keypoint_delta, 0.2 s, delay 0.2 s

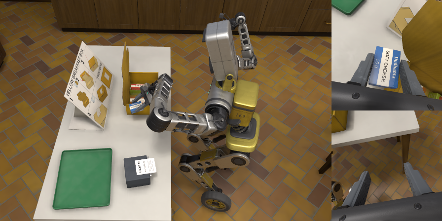R 300 1112 1508, -74 67 -4, -6 0 100, 60. L -132 1146 984, -71 69 -16, -35 -15 92, 45. Base. Camera 1287, 1 77 64, 100 -2 0

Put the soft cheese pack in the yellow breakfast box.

R500500500 L511511586507499524469485540
